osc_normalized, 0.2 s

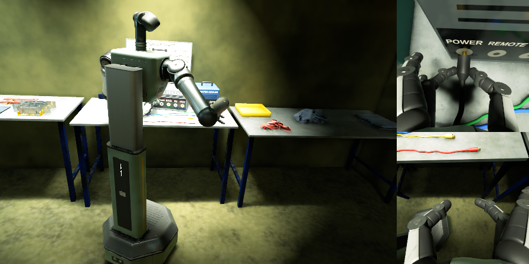R 376 -344 1003, 60 41 -68, 57 -82 1, 43, tips 0 -31 144, 23 101 131, 0 30 146, -23 100 131. L 682 316 919, 61 27 -74, 33 -94 -8, 18, tips 0 19 144, 23 -77 145, 0 -16 146, -23 -77 145. Base. Camera -1227 -900 1669, 85 34 -41, 40 -92 7

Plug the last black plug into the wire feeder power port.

[0.000, 0.000, 0.000, 0.000, 0.000, 0.000, 0.32, 0.000, 0.000, 0.000, 0.000, 0.000, 0.000, 0.000, 0.000, 0.000, 0.000, 0.000, 0.000, 0.044, 0.018, 0.001, 0.000, 0.000, 0.000, 0.95, 0.000, 0.000, 0.000, 0.000, 0.000, 0.000, 0.000, 0.000, 0.000, 0.000, 0.000, 0.000, 0.000, 0.000, 0.000]
